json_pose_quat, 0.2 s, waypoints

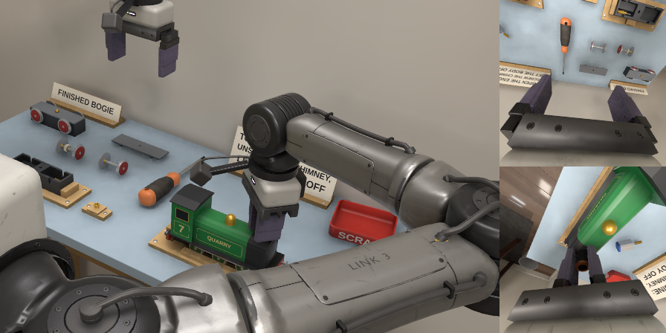R 474 -173 950, 0 0 -100, 69 72 0, 19. L 598 143 1088, 0 0 -100, 0 100 0, 94. Base. Camera -183 -438 1499, 77 35 -53, 47 -88 10
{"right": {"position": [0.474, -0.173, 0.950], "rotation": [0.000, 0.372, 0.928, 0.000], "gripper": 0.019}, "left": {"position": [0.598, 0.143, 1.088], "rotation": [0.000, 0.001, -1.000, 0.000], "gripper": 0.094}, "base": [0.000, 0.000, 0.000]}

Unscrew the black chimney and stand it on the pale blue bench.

{"right": {"position": [0.474, -0.172, 0.950], "rotation": [0.000, 0.132, 0.991, 0.000], "gripper": 0.000}}
